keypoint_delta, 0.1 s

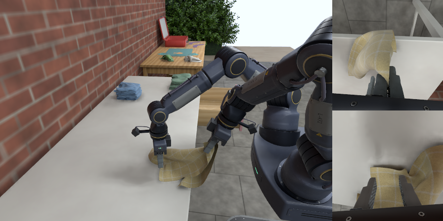R -41 582 685, 0 100 0, -11 0 99, 38. L 134 476 620, -40 91 10, -23 0 -97, 2. Base. Camera 1457, -1 46 89, 100 3 0

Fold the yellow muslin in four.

R500503499499500501500500501 L500500500499500496501500505 B500500500
